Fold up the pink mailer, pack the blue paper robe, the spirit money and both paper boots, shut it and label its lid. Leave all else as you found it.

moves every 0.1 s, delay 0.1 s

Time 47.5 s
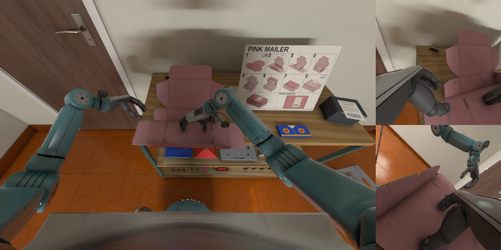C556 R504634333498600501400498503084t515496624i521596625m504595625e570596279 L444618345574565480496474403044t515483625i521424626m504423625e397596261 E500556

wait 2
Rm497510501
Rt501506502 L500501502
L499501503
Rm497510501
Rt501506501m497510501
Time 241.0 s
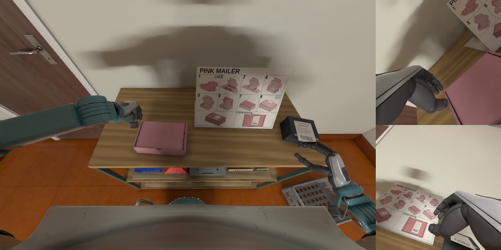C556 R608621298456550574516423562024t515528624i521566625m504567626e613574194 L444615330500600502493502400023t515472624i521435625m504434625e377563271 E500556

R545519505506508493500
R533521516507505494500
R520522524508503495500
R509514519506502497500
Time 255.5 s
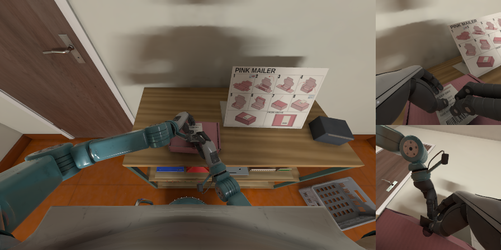C556 R506629315452544576501413550015t515530625i522561625m504561625e562611207 L502629331548587511492517402023t515472624i521434626m504434626e407591278 E500556

Rt500498500e482498494
Re482497494
R500501501495501500500 L497495501500500501500
R500501503488503499500t500498500 L493486502500499503500
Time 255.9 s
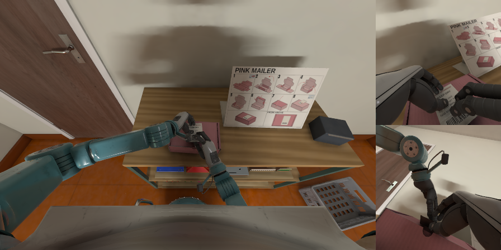C556 R506629316452546575501415552015t515531625i522561625m504561625e554610204 L502628331547587511492517402023t515472624i521434626m504434626e407591278 E500556

R499500504483505499500t500498500 L488482503499499507500
R499498506481505499500 L484483503497499511500
R499497506481505499500t499499500 L480486502496499514500
R500497507482505497500e499503508 L478488501496498516500
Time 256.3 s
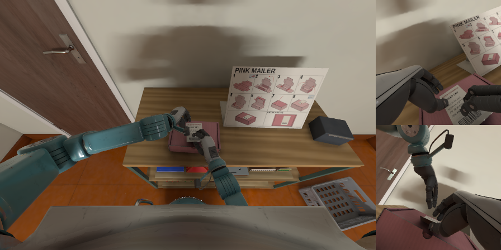C556 R506629317457562565504429570016t515530624i522561625m504561625e553609203 L496622332537592510492514401023t515472624i521434626m504434626e406587282 E500556

R499497506483505496500e499505512 L477489499496498517500
R500498505483505494500e498506516 L476489499496499517500
R499499503483505493500t500501500e498507520 L474490499496499516500
R498500503483505491500e499507526 L471490499496499514500
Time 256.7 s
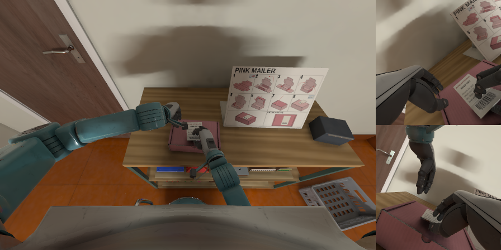C556 R506629319467582548506451587016t515530624i522561625m504561625e552612210 L483617332511599505492505401023t515472624i521434626m504434626e404578288 E500556

R498501503484505490500e499507532 L466491497497499510500
R498501503484505490500t500501500e498506536 L460491496499499506500
R498501503483504492500e496505539 L455491494499500503500
R498501504482503493500t500501500e494503540 L453491494
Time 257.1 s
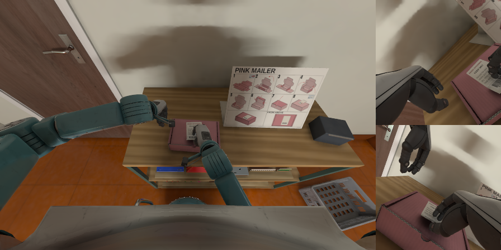C556 R506630319481593531507470595015t515531624i522561625m504561625e552614220 L469613330501600502492502400023t515472624i521434626m504434626e398574286 E500556

R499502504482502495500e494501540 L464494495
R500502504481501498500e496498539 L483498497
R500502504482500500500t501501500e498497537
R500504503483500501500e501496534
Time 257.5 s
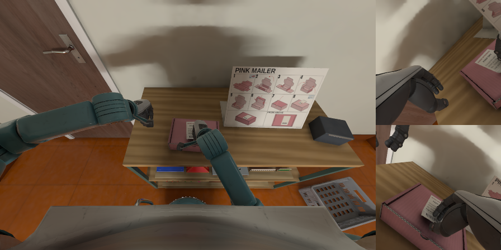C556 R505630320486599503508498600016t515530625i522561625m504561625e550614241 L457611328500600502492502400023t515472624i521434626m504434626e385569278 E500556

R500508502487500501500t501502500e504497524
R501512500492500500500t501503500e507498512
R501514498496500500500t501505499e507500503
Rt501507498m500501502 L500500501
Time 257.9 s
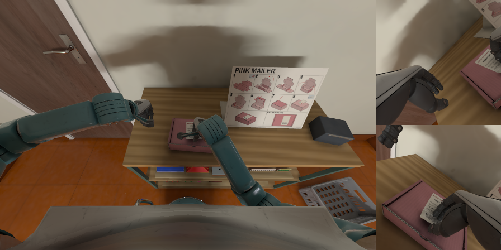C556 R505631321485599493508508599020t514526626i522561625m504560623e552613249 L457611328500600502492502400023t515472624i521434626m504434626e385569279 E500556

Rt502509498m500502503
Rt501511498i499500500m500505503
Rt501515497i499496499m500503503
Rt502521494i499491497m500500502
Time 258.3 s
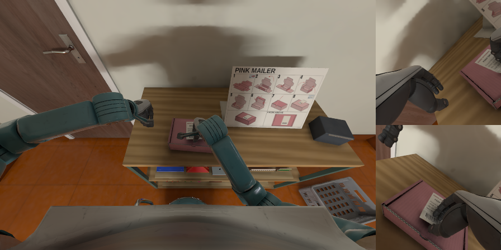C556 R505631321486599493508508599019t515527625i521560625m504561622e552613249 L457611328500600502492502400023t515472624i521434626m504434626e385569279 E500556

Rt503528491i499487495m500497501
Rt502524492i500492497m500497501
Rt502516496i500497499m500499502 L500501502
hold
